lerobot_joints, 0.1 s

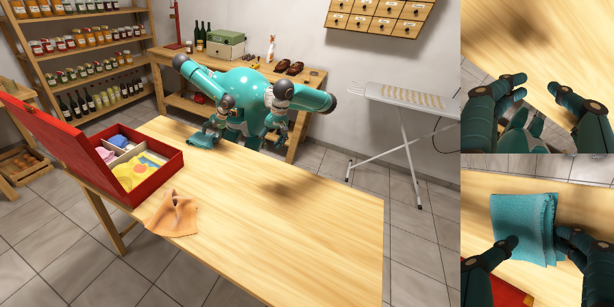R joints 153 27 -104 100 117 -86 -8, 406 11 45, 8 -38 -92, -18 90 -39, 52, tips 0 -35 146, 12 34 147, -12 34 147. L joints 132 93 -73 92 -71 111 -17, 492 376 194, 0 0 -100, 65 -76 0, 28, tips 0 23 145, 12 -22 147, -12 -22 147. Torso joints 327. Base. Camera 1203 565 714, -69 -36 -63, -50 86 5
{"right_j1.pos": 153.0, "right_j2.pos": 27.2, "right_j3.pos": -103.5, "right_j4.pos": 100.3, "right_j5.pos": 116.7, "right_j6.pos": -86.5, "right_j7.pos": -8.2, "right_grip.pos": 41, "right_thumb_x.pos": 0.0, "right_thumb_y.pos": -35.3, "right_thumb_z.pos": 145.6, "right_index_x.pos": 11.5, "right_index_y.pos": 33.8, "right_index_z.pos": 147.0, "right_middle_x.pos": -11.5, "right_middle_y.pos": 33.8, "right_middle_z.pos": 146.8, "left_j1.pos": 132.1, "left_j2.pos": 93.0, "left_j3.pos": -73.3, "left_j4.pos": 92.4, "left_j5.pos": -71.1, "left_j6.pos": 110.8, "left_j7.pos": -16.8, "left_grip.pos": 22, "left_thumb_x.pos": 0.0, "left_thumb_y.pos": 23.2, "left_thumb_z.pos": 145.3, "left_index_x.pos": 11.5, "left_index_y.pos": -21.9, "left_index_z.pos": 146.9, "left_middle_x.pos": -11.5, "left_middle_y.pos": -21.9, "left_middle_z.pos": 146.7, "t1.pos": 326.5, "forward.pos": 0.0, "left.pos": 0.0, "turn_left.pos": 0.0}

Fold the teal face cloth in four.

{"right_j1.pos": 152.9, "right_j2.pos": 27.6, "right_j3.pos": -102.9, "right_j4.pos": 100.3, "right_j5.pos": 116.7, "right_j6.pos": -85.8, "right_j7.pos": -8.1, "right_grip.pos": 41, "right_thumb_x.pos": 0.0, "right_thumb_y.pos": -35.2, "right_thumb_z.pos": 145.7, "right_index_x.pos": 11.5, "right_index_y.pos": 34.2, "right_index_z.pos": 147.1, "right_middle_x.pos": -11.5, "right_middle_y.pos": 34.0, "right_middle_z.pos": 147.1, "left_j1.pos": 132.1, "left_j2.pos": 93.0, "left_j3.pos": -73.3, "left_j4.pos": 92.5, "left_j5.pos": -71.1, "left_j6.pos": 110.8, "left_j7.pos": -16.8, "left_grip.pos": 22, "left_thumb_x.pos": 0.0, "left_thumb_y.pos": 23.3, "left_thumb_z.pos": 145.3, "left_index_x.pos": 11.5, "left_index_y.pos": -22.0, "left_index_z.pos": 146.8, "left_middle_x.pos": -11.5, "left_middle_y.pos": -22.0, "left_middle_z.pos": 146.7, "t1.pos": 326.5, "forward.pos": 0.2, "left.pos": 0.2, "turn_left.pos": 0.0}
